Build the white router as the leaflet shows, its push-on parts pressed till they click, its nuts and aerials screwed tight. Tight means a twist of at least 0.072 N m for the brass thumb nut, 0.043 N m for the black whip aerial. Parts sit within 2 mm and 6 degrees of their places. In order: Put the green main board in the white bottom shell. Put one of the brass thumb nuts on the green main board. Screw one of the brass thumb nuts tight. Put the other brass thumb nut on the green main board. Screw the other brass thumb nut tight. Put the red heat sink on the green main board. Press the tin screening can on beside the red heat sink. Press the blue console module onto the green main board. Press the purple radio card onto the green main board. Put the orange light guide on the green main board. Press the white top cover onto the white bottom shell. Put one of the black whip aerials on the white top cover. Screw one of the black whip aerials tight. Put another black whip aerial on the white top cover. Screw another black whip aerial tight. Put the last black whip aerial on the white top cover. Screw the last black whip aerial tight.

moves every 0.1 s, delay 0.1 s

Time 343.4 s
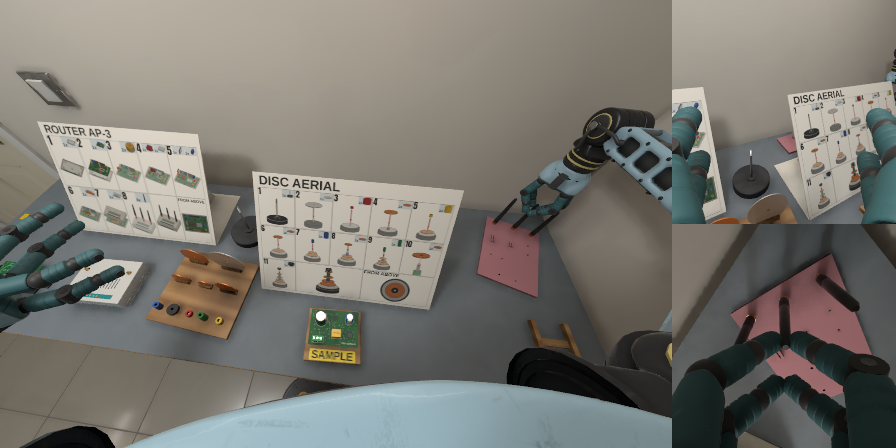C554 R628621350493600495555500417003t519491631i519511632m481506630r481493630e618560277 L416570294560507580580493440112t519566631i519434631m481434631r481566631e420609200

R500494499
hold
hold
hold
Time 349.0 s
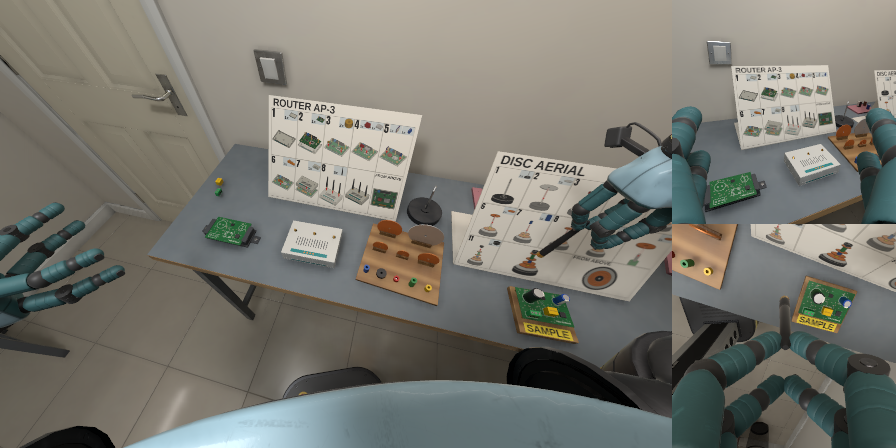C554 R597578302501600492599500511003t519492631i519511631m481507630r481494630e625539238 L416570294560507580580493440112t519566631i519434631m481434631r481566631e421610200

R431519507501478501500
R420522507502471501500
R414524507502467502500
R412524508502462502500e481546592
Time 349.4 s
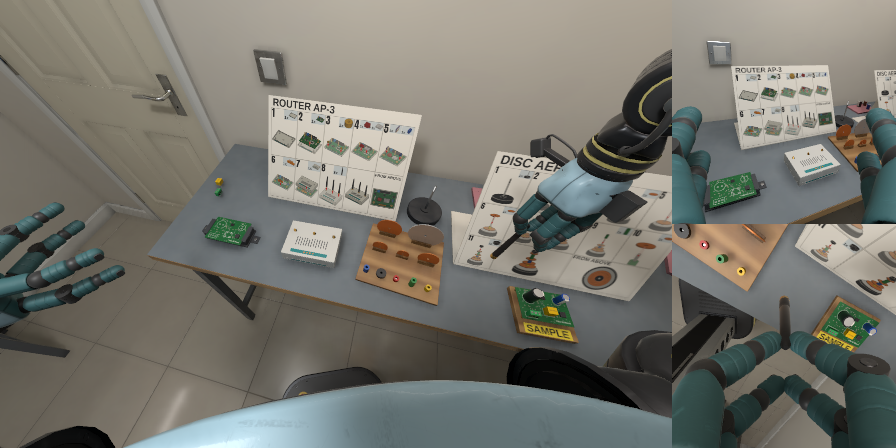C554 R575584304503600493593499537003t519492631i519511631m481507630r481494630e626545255 L416570294560507580580493440112t519566631i519434631m481434631r481566631e420610200

R411524509501459502500e467550597
R411522514502457502500e451542596
R411521519502455501500e443525588
R413519526502454501500e438505577
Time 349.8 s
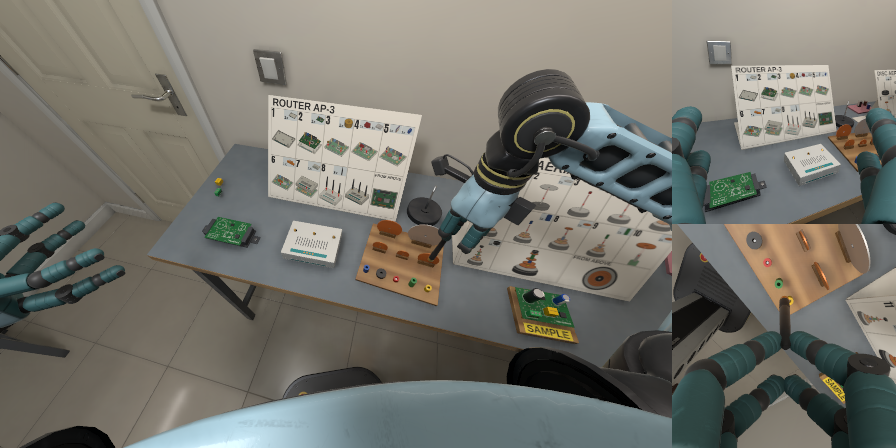C554 R548592309504600495568501573003t519492631i519511631m481507630r481494630e614559285 L416569294560507580580493441112t519566631i519434631m481434631r481566631e420609200

R416517533502454500500e433489567
R421516540502454500500e431483556
R425514546502455499500e429480547
R427513551502457499500e429483538
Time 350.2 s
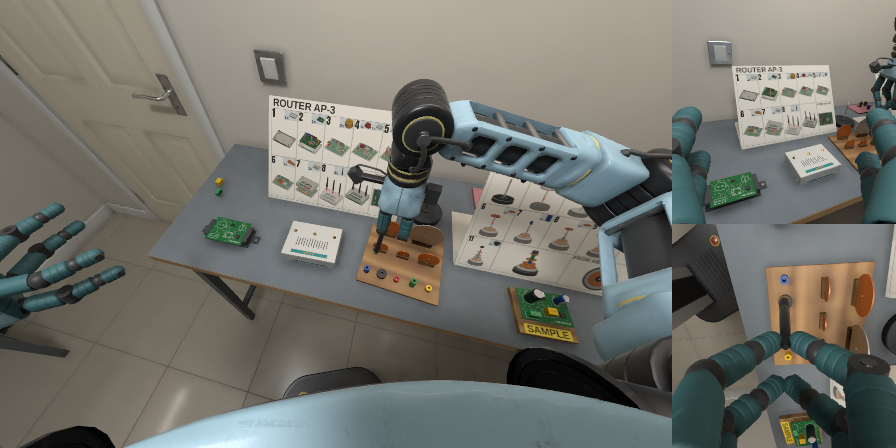C554 R523597320506600498526501597003t519492631i519511631m481507630r481494630e593556305 L416570294560507580580493441112t519566631i519434631m481434631r481566631e421610200

R429512554502460499500
R430514554501464500500
R434516552502468500500
R444522544502474500500
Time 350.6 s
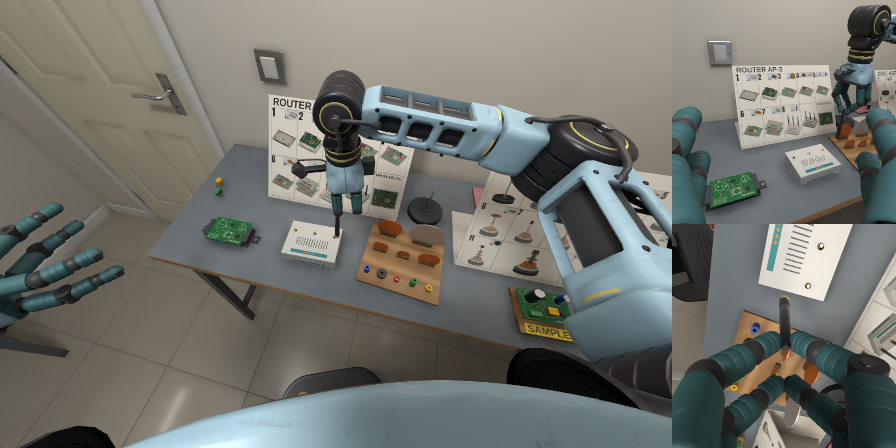C554 R502601337508600499486502599003t519492631i519511631m481507630r481494630e570553313 L416569293560507580580493441112t519566631i519434631m481434631r481566631e421609200

R458526534502481500500
R474527521502488500500
R488524511
R497516504
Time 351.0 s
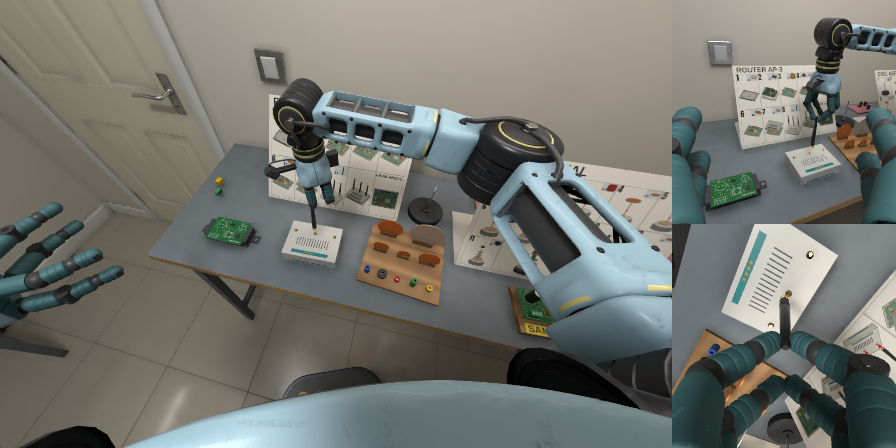C554 R491609345509600501470502595003t519492631i519511631m481507630r481494630e557555314 L416569293560507580580493440112t519566631i519434631m481434631r481566631e421609199

hold
R501503500
R501501500501500501500
hold
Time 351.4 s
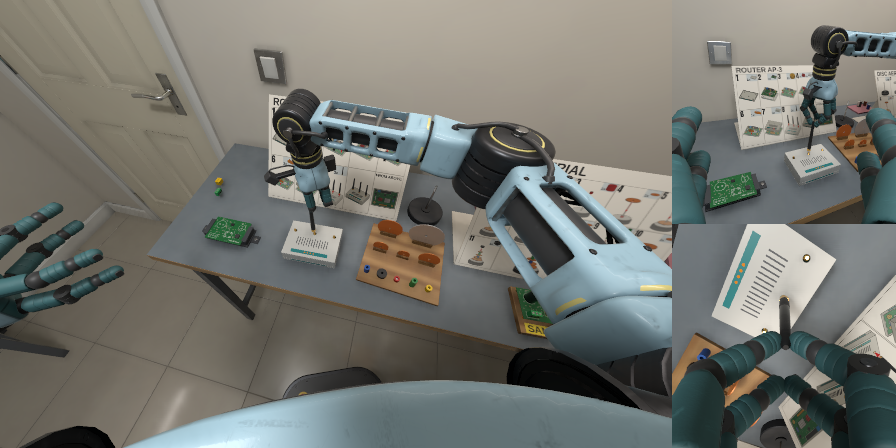C554 R490612346508600502469500595003t519492631i519511631m481507630r481494630e556556314 L416569293560507580580493440112t519566631i519434631m481434631r481566631e421609200

hold
R502501499
R503503499
R503505498
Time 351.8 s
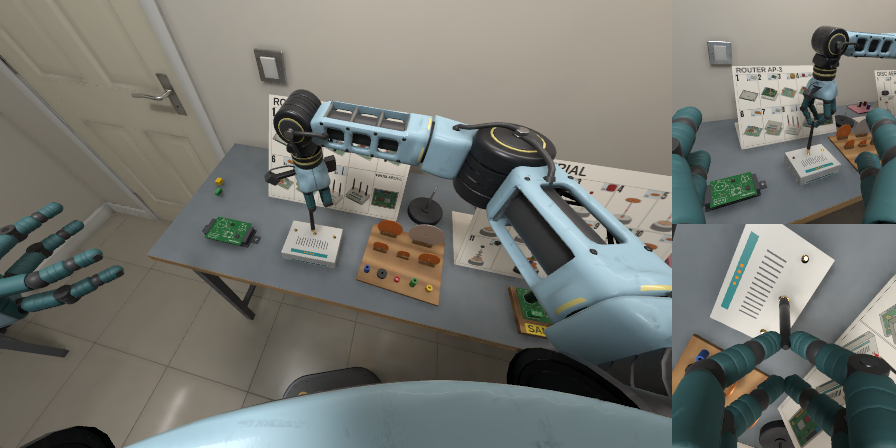C554 R491612346508600503469500595003t519492631i519511631m481507630r481494630e557557314 L416569293560507580580493440112t519566631i519434631m481434631r481566631e421609200

R503506499
R502506499
R502506498500504499500
R502504495500523500500
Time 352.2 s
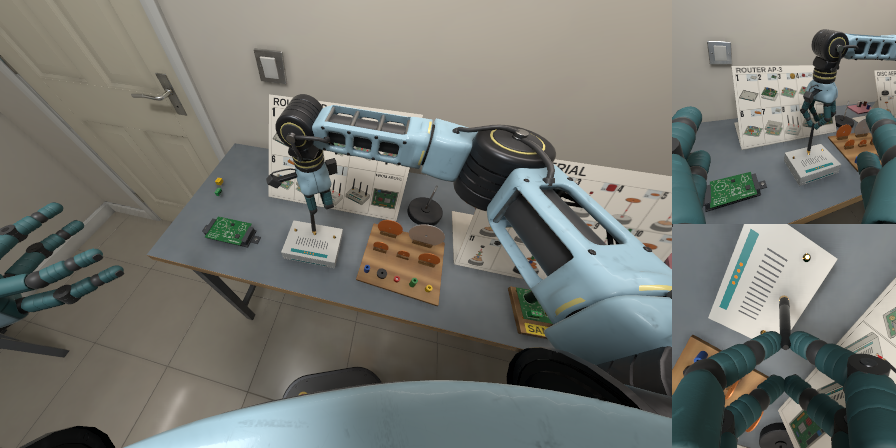C554 R491614346508600503470500595003t519492631i519511631m481507630r481494630e557557314 L416569293560507580580493440112t519566631i519434631m481434631r481566631e421609200

R501502492500545500500
R501501490500563500500
R499501489500572500500
R497501489500576500500
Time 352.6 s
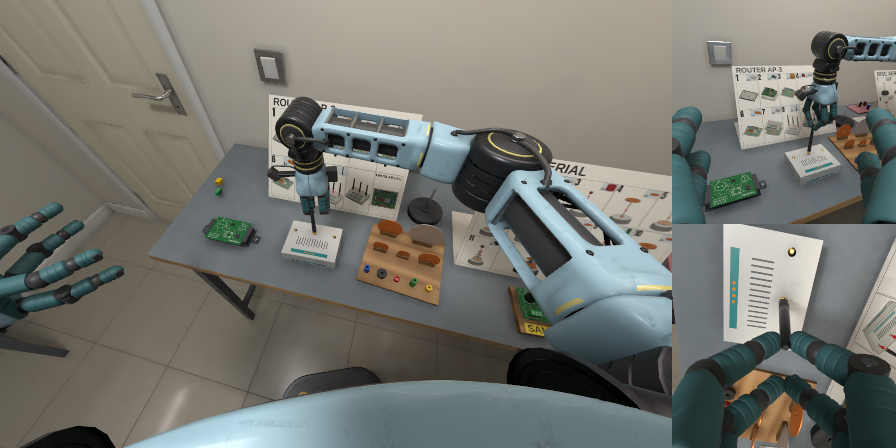C554 R491615343508600498524500597003t519492631i519511631m481507630r481494630e557559314 L416569293560507580580493440112t519566631i519434631m481434631r481566631e421609200

R495500490500576500500
R493499491500577500500
R492499493500577500500
R491499495500577500500
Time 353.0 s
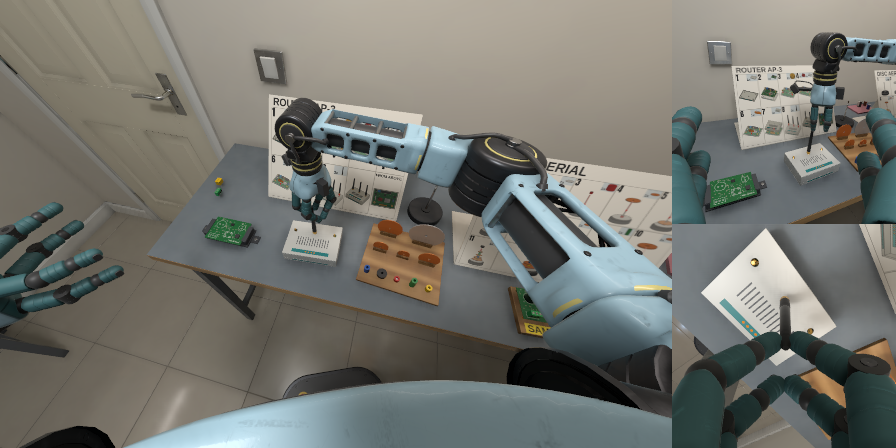C554 R489615341504600493587500549003t518492631i519511631m481507630r481494630e556561313 L416569293560507580580493440112t519566631i519434631m481434631r481566631e421609200

R491499497500576500500
R491499499500576500500
R491499501500577500500
R491499503500577501500
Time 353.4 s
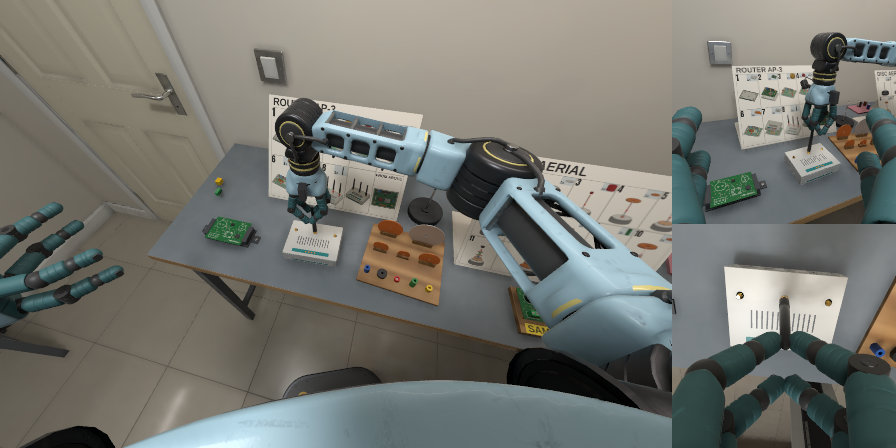C554 R485615340498600492595500470003t518492631i519511631m481507630r481494630e556562313 L416569293560507580580493440112t519566631i519434631m481434631r481566631e421609199

R492499505500577501500e500509498
R494499507500577501500
R496500509500577500500
R498500509500577500500
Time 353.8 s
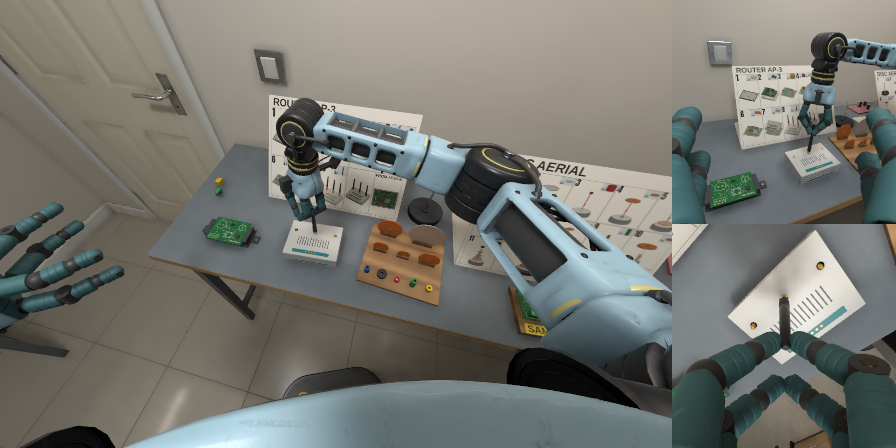C554 R483615343492600496543500410003t518491631i519511631m481507630r481494630e556565312 L416570293560507580580493440112t519566631i519434631m481434631r481566631e421609199

R500500510500577500500
R502499509500577500500
R504500509500577500500
R506500508500577500500
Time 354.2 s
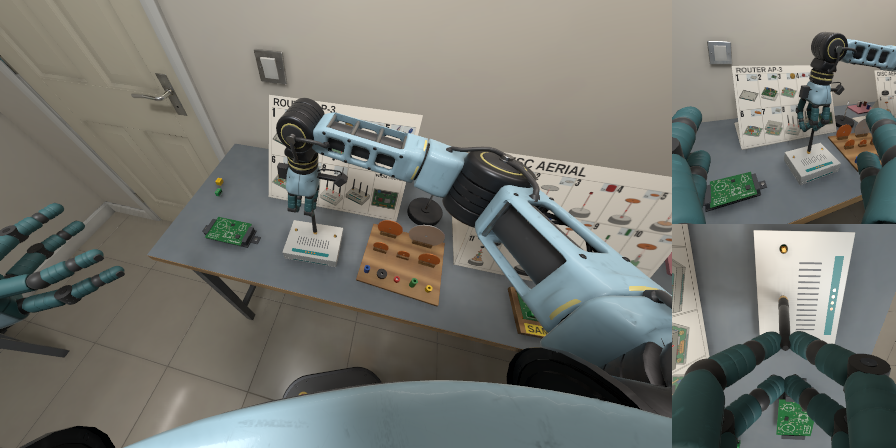C554 R483615346492600503463500407003t518492631i519511631m481507630r481494630e556566312 L416570293560507580580493440112t519566631i519434631m481434631r481566631e421609199

R508500507500577500500
R510500505500577501500
R510500504501573501500
R508500502501554500500
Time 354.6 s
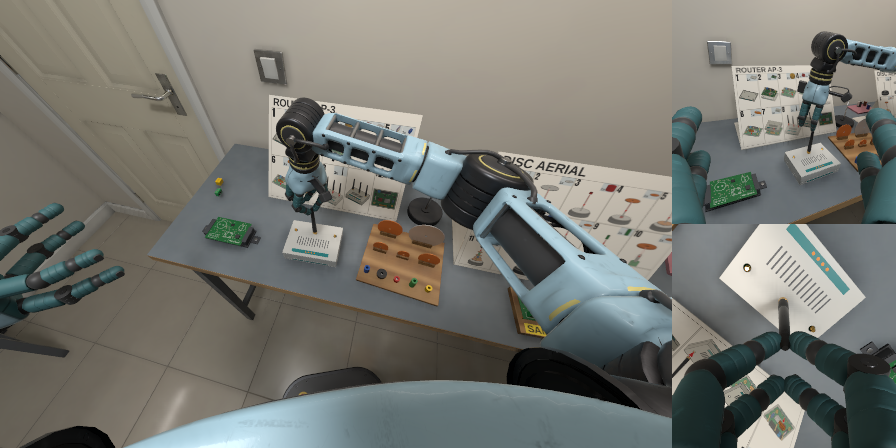C554 R485615349497600508407500463003t518491631i519511631m481507630r481494630e556567312 L416570293560507580580493440112t519566631i519434631m481434631r481566631e421609199

R505500501500532500500
R502499499500514500500
hold
hold
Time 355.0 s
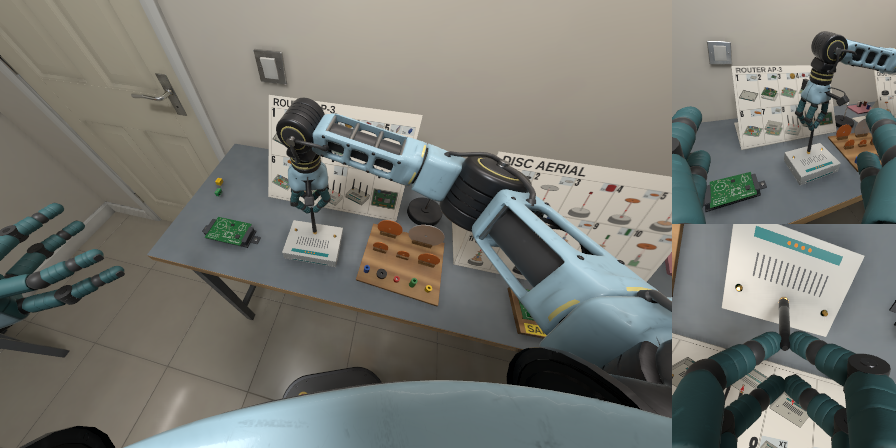C554 R486615349499600508401500490003t518491631i519511631m481507630r481494630e556568312 L416570293560507580580493440112t519566631i519434631m481434631r481566631e421610199

hold
R501500499t500504499i499495499m500497499r500503499
Rt500501500i500498500m500499500r500501500
Rt500499500i500501500m500501500r500499500
Rt500497500i500503500m500503500r500497500
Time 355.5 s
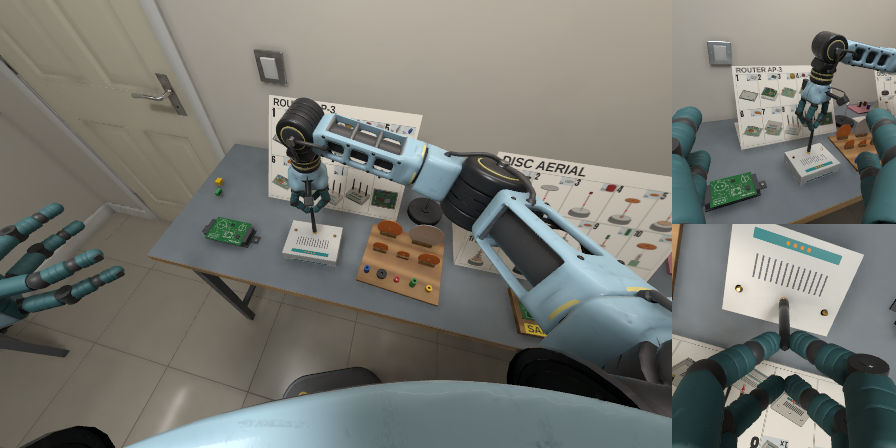C554 R486615349499600509401500490005t518490632i519511632m481507631r481493631e556568312 L416570293560507580580493440112t519566631i519434631m481434631r481566631e421609199

Rt500495500i500505500m500505500r500495500
Rt500495499i500504499m500506500r500494500
Ri500502499
Rt500499499
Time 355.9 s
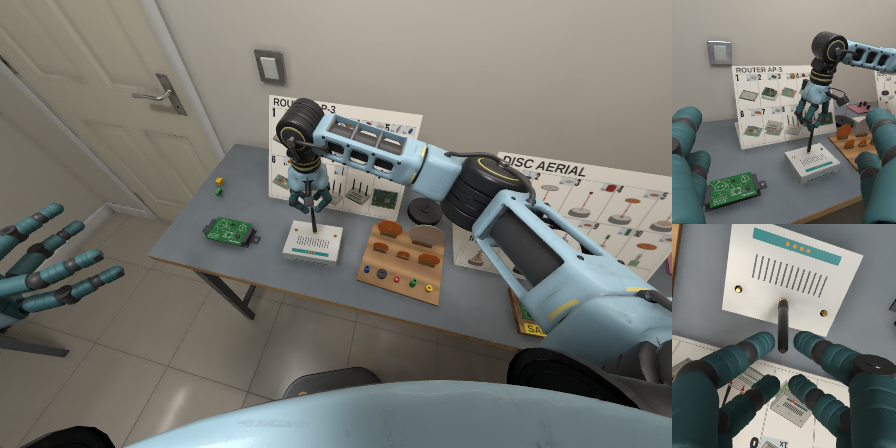C554 R486615349499600509401500490014t518485631i519515631m481513631r481488631e556568312 L416570293560507580580493440112t519566631i519434631m481434631r481566631e421610200

R501499499500496500500m500502500r500498500
R498499499500476500500
R495498499499453500500
R493499497499434500500
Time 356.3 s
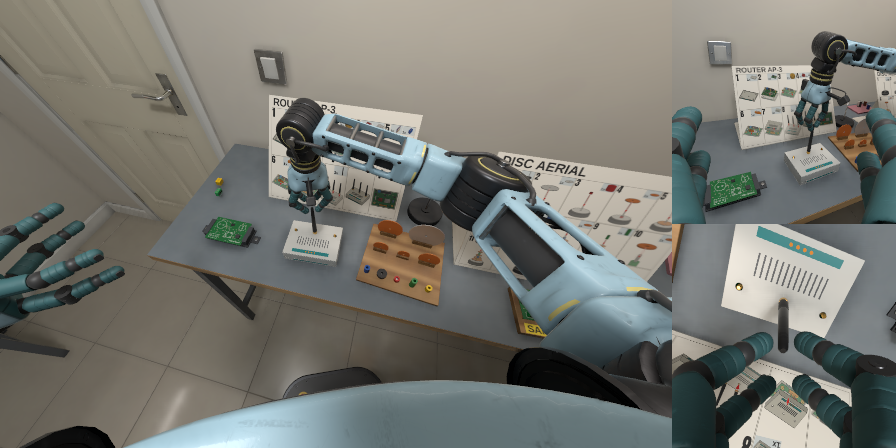C554 R486615349498600508404500471014t518485631i519515631m481514631r481486631e556567312 L416570293560507580580493440112t519566631i519434631m481434631r481566631e421610200

R492499495500425500500
R493499492500421500500
R495499490500419500500
R497499488500419501500
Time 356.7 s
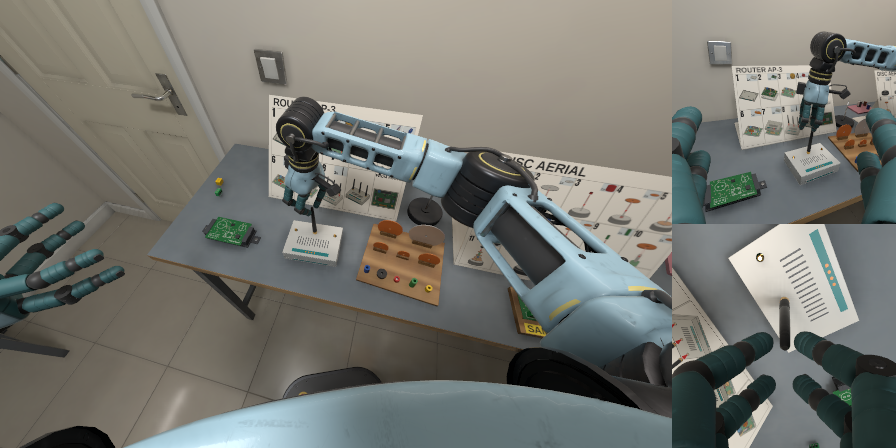C554 R483615347493600503455500411014t518485631i519515631m481514631r481486631e556566312 L416570293560507580580493440112t519566631i519434631m481434631r481566631e421610199

R500499487500419501500
R502499487500419501500
R505499488500419500500
R507499489500419500500
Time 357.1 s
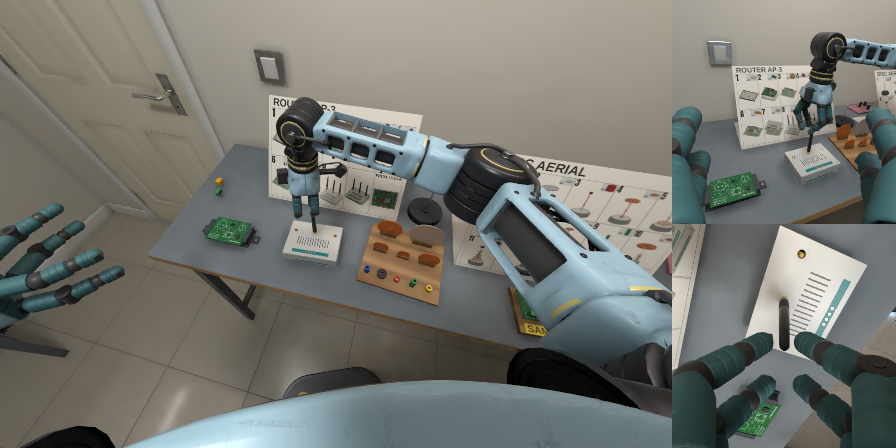C554 R483615343493600497539500408014t518485631i519515631m481514631r481486631e556564313 L416570293560507580580493440112t519566631i519434631m481434631r481566631e421610200

R509500490500419500500
R511499492500419500500
R512499495500419500500
R513499497500419500500
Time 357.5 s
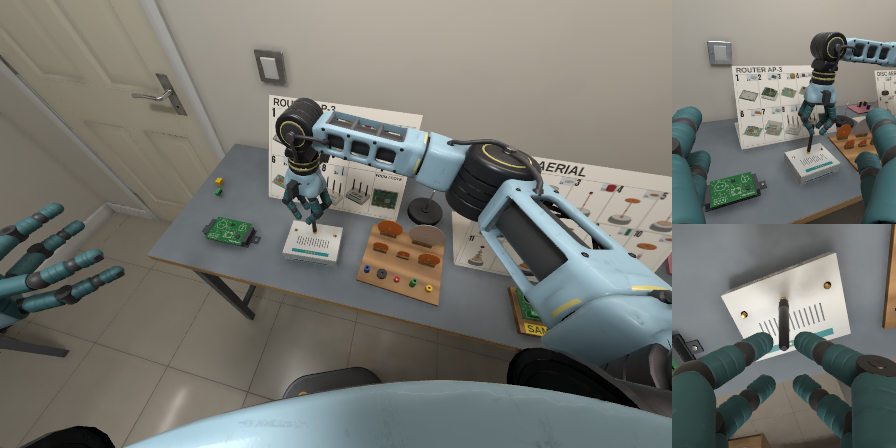C554 R485615341498600493595500470014t518485631i519515631m481514631r481486631e556562313 L416570293560507580580493440112t519566631i519434631m481434631r481566631e421610200

R513500500499419500500
R513500502500419500500
R512500505500419500500
R510499507500419500500
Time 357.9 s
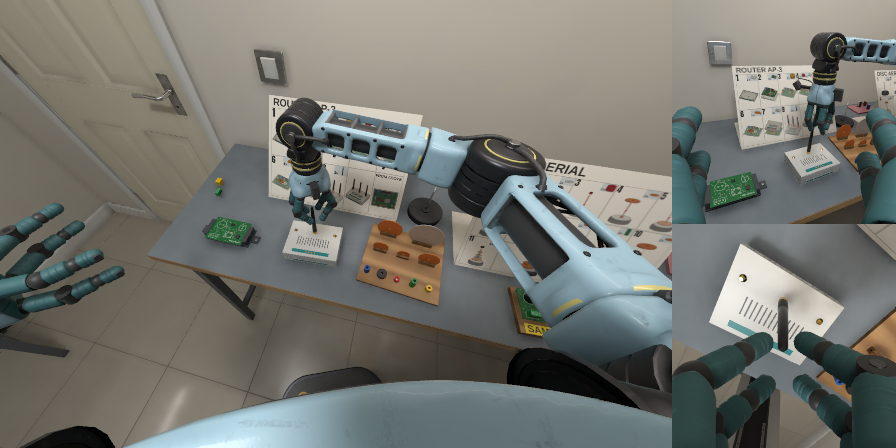C554 R489615341504600494585500553014t518485631i519515631m481514631r481486631e557560313 L416570293560507580580493440112t519566631i519434631m481434631r481566631e421610200

R509499508500419500500
R506499510500419500500
R504499510500419500500
R501500511500419500500
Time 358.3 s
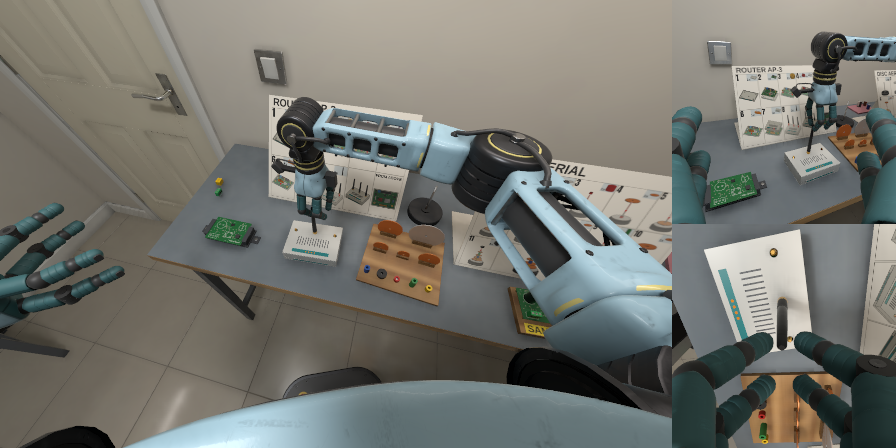C554 R491615345508600499514500599014t518485631i519515631m481514631r481486631e557558314 L416570293560507580580493440112t519566631i519434631m481434631r481566631e421610200

R499499510500423500500
R499499507500443500500
R500499504500466500500t500504500i500496500m500496500r500504500
hold
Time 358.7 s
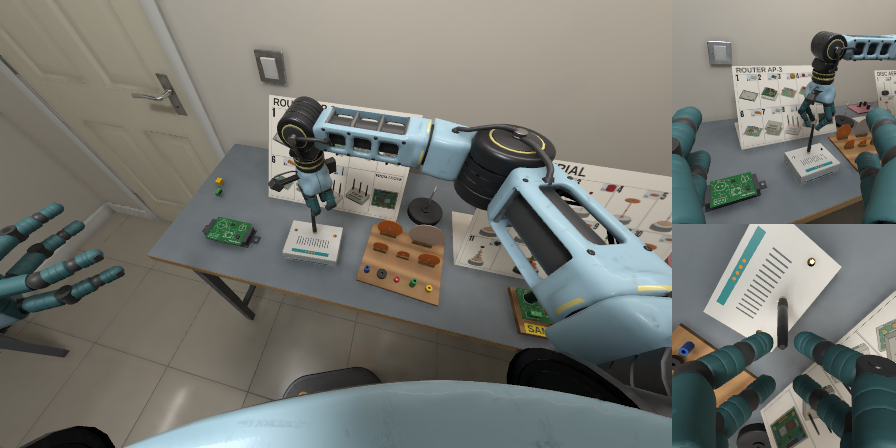C554 R491615347507600504449500586013t518486631i519515631m481514631r481486631e557557314 L416570293560507580580493440112t519566631i519434631m481434631r481566631e421610199

Rt500504500m500496500
Rt500504500i500496500m500496500r500504500
Rt500505500i500496500m500496500r500504500
Rt500499500i500496500m500496500r500504500
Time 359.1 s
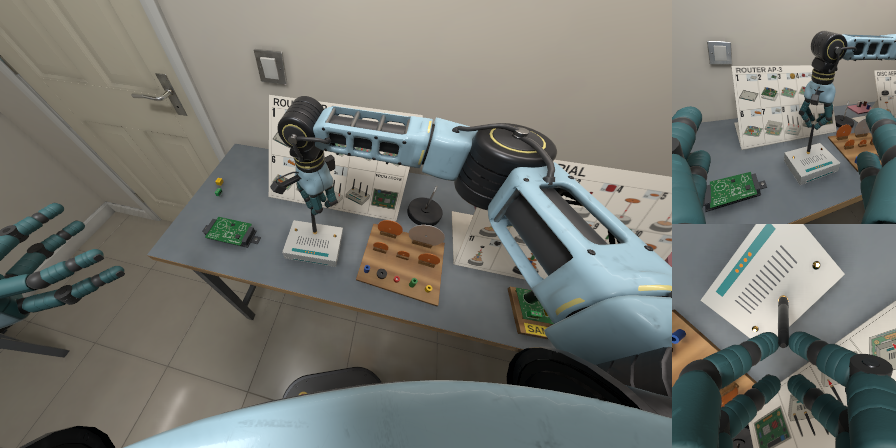C554 R491615348506600504445500584005t518490631i519511631m481509631r481491631e557557314 L416570293560507580580493440112t519566631i519434631m481434631r481566631e421610200

Rt500499500i500501500m500496500r500504500
Rt500501499i500499499m500498500r500502500
Rt500506498i500495498m500496498r500504498
Ri500494498
R501500498500504500500
R502500495500524500500
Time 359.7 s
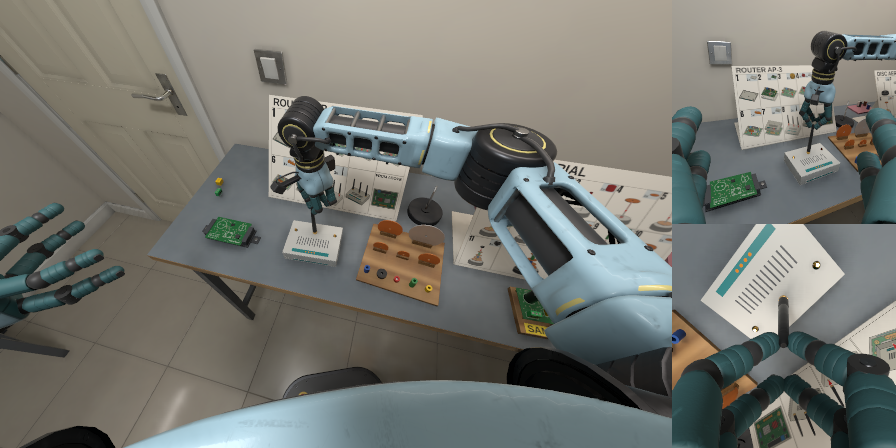C554 R491615348506600504446500584003t518490631i519510631m481506630r481493630e557557314 L416570293560507580580493440112t519566631i519434631m481434631r481566631e421610200

R503500492500547500500
R503499489500566500500e500507499
R502499488500576500500e499510499
R499500488500580500500
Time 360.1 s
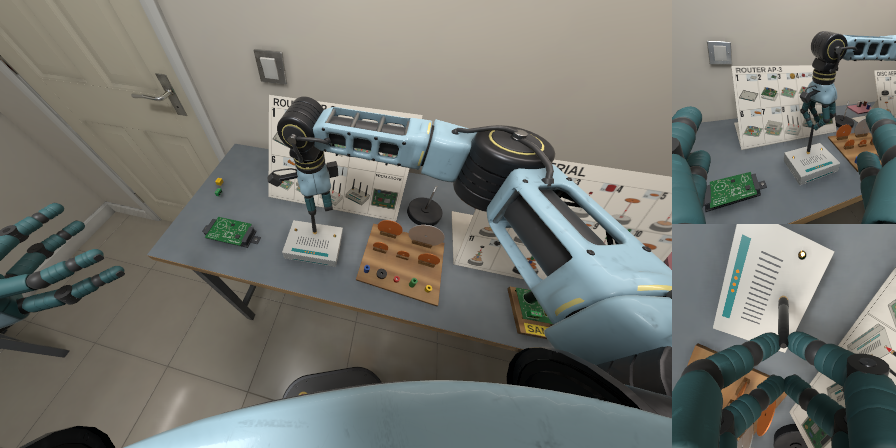C554 R491615345508600500500500600003t518490631i519510631m481506630r481493630e557558314 L416570293560507580580493440112t519566631i519434631m481434631r481566631e421610200

R497500488500581500500
R495500489500581500500
R493500491500581500500
R491500493500581500500
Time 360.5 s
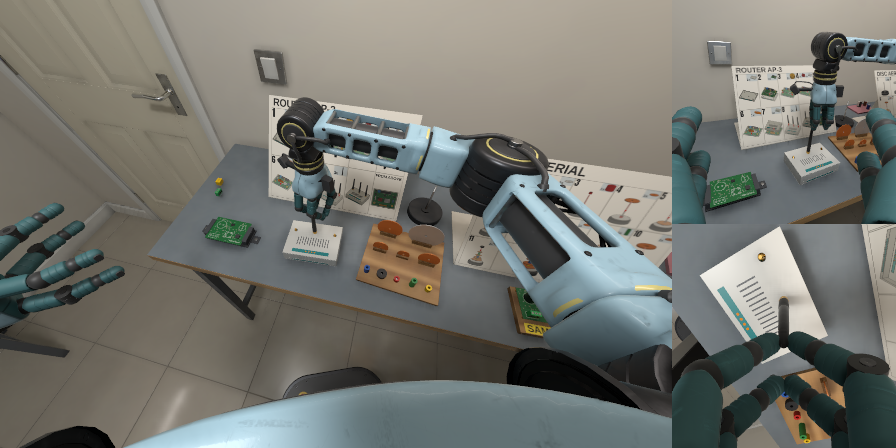C554 R490615342505600494576500565003t518491631i519510631m481507630r481493630e557561313 L416570293560507580580493440112t519566631i519434631m481434631r481566631e421610200

R489500495500581500500
R489500497500581500500
R489500500500581500500
R490500503500581500500
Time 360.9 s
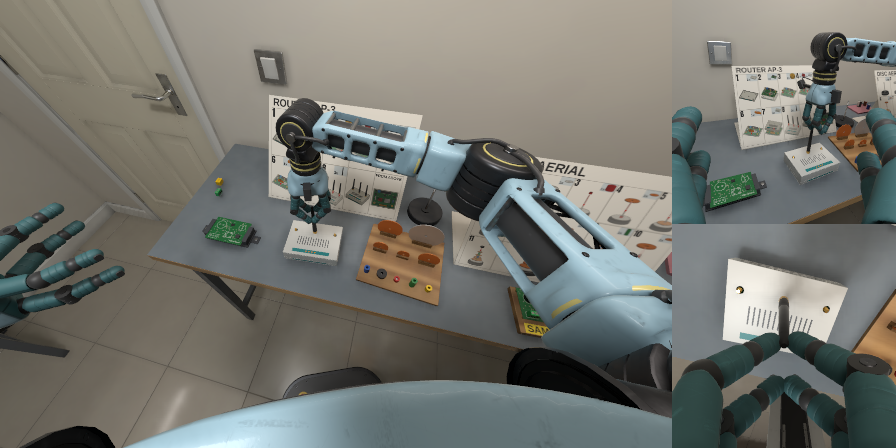C554 R486615341499600492599500485003t518491631i519510631m481507630r481493630e556563313 L416570293560507580580493440112t519566631i519434631m481434631r481566631e421610200

R491500505500581500500
R493499507500581500500
R494499509500581501500
R497500510500581501500
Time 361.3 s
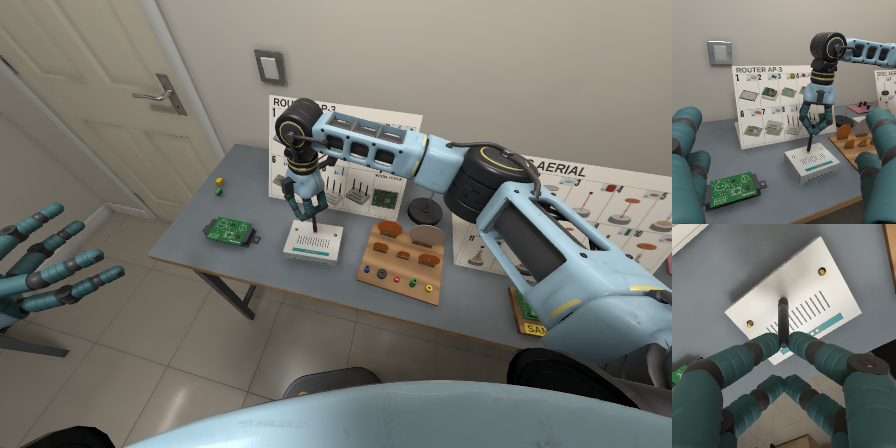C554 R483615343494600496552500415003t518491631i519510631m481507630r481493630e556564313 L416570293560507580580493440112t519566631i519434631m481434631r481566631e421610200

R499500510500581501500
R502500510500581500500
R504499510500582500500
R506499509500582500500
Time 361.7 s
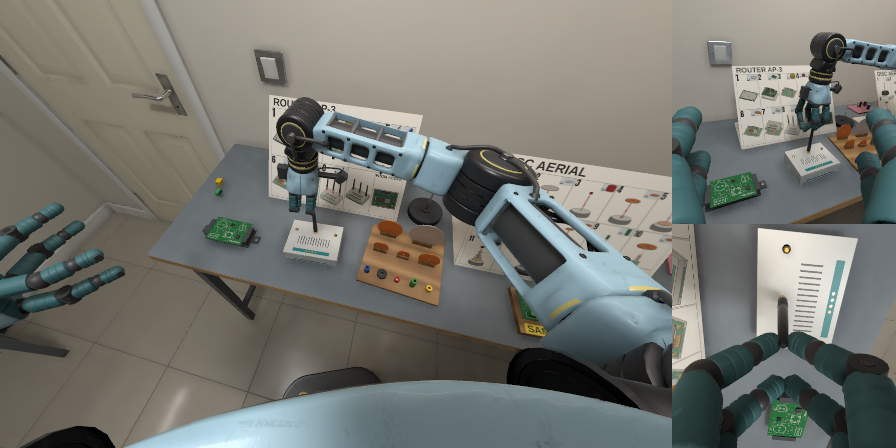C554 R483615347493600502469500405003t518490631i519510631m481507630r481493630e556565312 L416570293560507580580493440112t519566631i519434631m481434631r481566631e421609199

R508500508500581500500
R510500506500581500500
R511500504501577500500t501503499i499496498m500498499r500502499e497509498
R509500502501557500500t500501500i500499500m500499500r500501500
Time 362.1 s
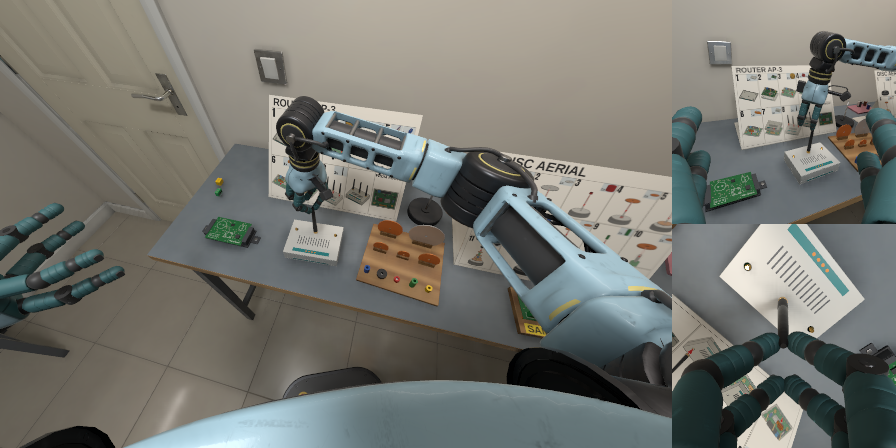C554 R485615349497600507408500462003t518490631i519510631m481507630r481493630e555567312 L416570293560507580580493440112t519566631i519434631m481434631r481566631e421610199

R506500500501534500500t500499500i500501500m500501500r500499500
Rt500497500i500503500m500503500r500497500
Rt500495500i500505500m500505500r500495500
Ri500504500m500504500r500496500
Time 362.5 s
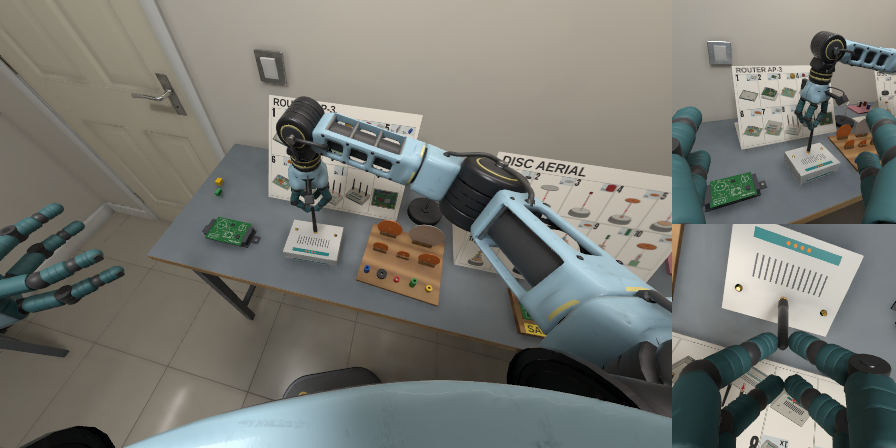C554 R486615350499600508400500490009t518487631i519512631m481509631r481491630e555568312 L416570293560507580580493440112t519566631i519434631m481434631r481566631e421609199

Rt500498500i500502500m500504500r500496500
Rm500503500r500497500
R501499499500496501500m500503500
R498499498500476501500t501500500
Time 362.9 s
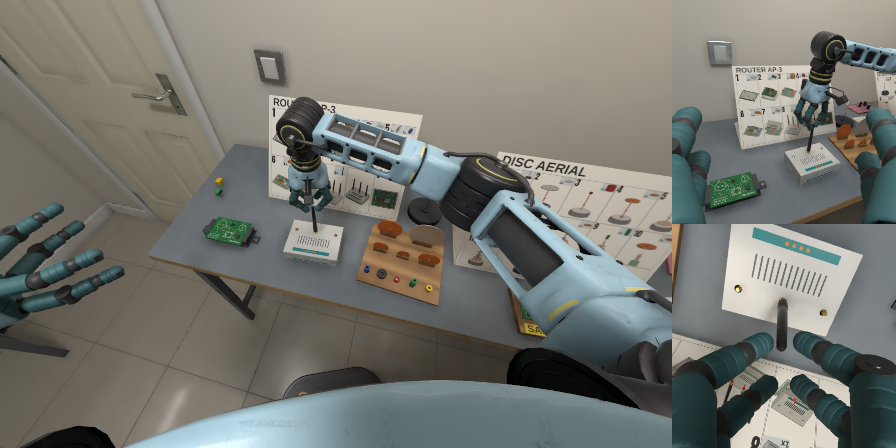C554 R486615350499600508401500490013t518485631i519514631m481513631r481487631e555568312 L416570293560507580580493440112t519566631i519434631m481434631r481566631e421610200

R494499497500452500500r500499501
R492500495500433500500
R492500493500424500500
R493499491500421500500
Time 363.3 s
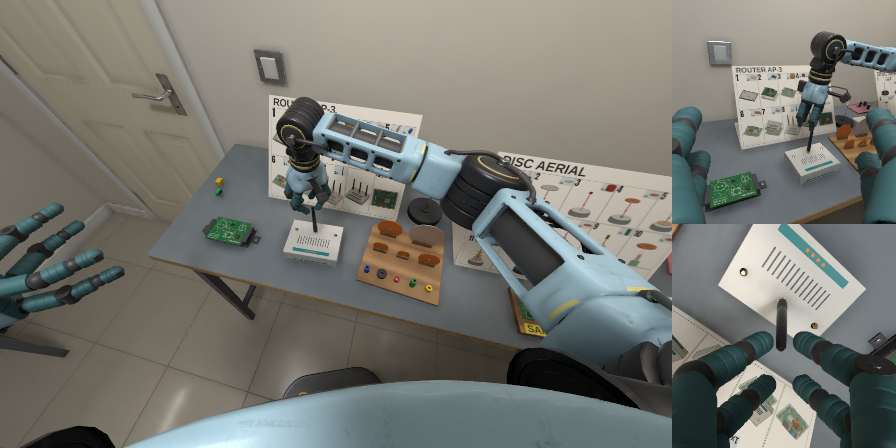C554 R484615349495600506422500437013t519485631i519514631m481514631r481486631e556567312 L416570293560507580580493440112t519566631i519434631m481434631r481566631e421610200

R495499489500420500500
R497499488500419500500
R500499487500419500500
R503499487500419500500
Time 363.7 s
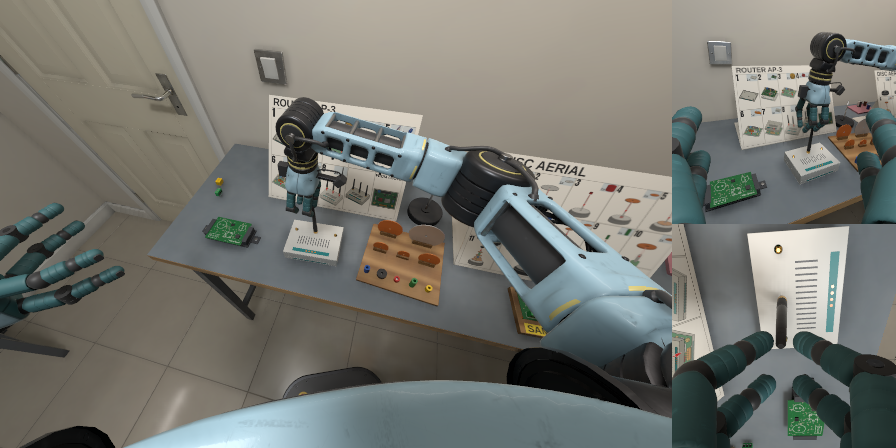C554 R482615345492600500497500400013t519485631i519514631m481514631r481486631e556565312 L416570293560507580580493440112t519566631i519434631m481434631r481566631e421610200

R505499488500419500500
R507499489500419500500
R509500490499419500500
R511500493499419500500
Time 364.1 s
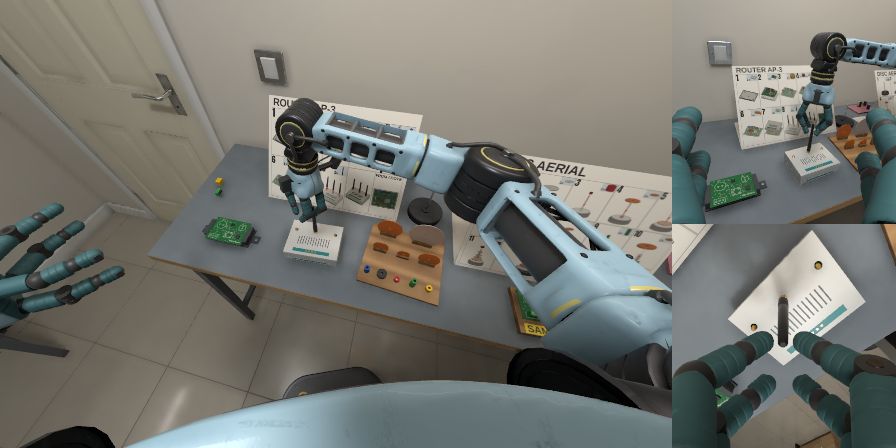C554 R484615342495600494574500433013t519485631i519514631m481514631r481486631e556563313 L416570293560507580580493440112t519566631i519434631m481434631r481566631e421610200

R512499495499419500500
R513499497500419500500
R513499499500419500500
R513500502500419501500
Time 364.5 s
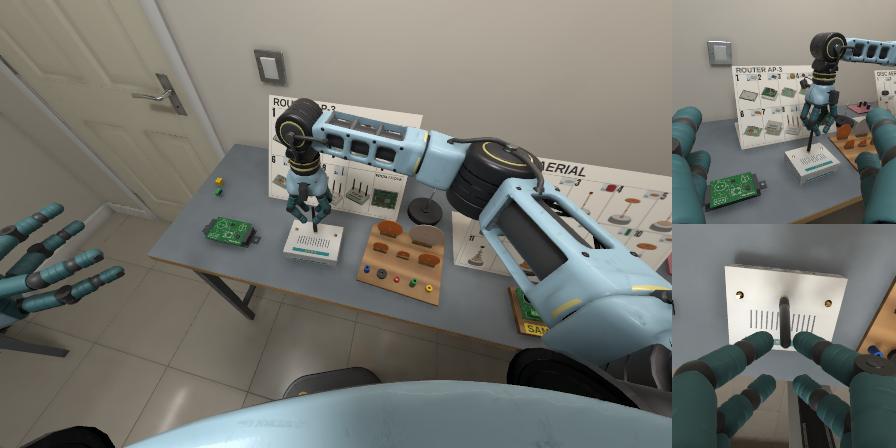C554 R487615341502600492599499513013t519485631i519514631m481514631r481486631e556562313 L416570293560507580580493440112t519566631i519434631m481434631r481566631e421610200

R512500505500419500500
R510500507499419500500
R509499508500419500500
R506499510500419500500
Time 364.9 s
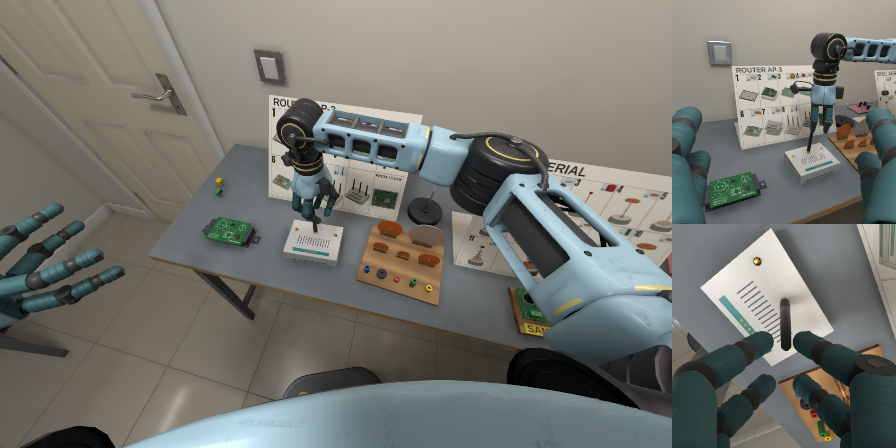C554 R490615343507600496554500584013t519485631i519514631m481514631r481486631e557559313 L416570293560507580580493440112t519566631i519434631m481434631r481566631e421610200

R504499511500419500500
R501500511500419500500
R499499510500423500500
R499499507500443500500
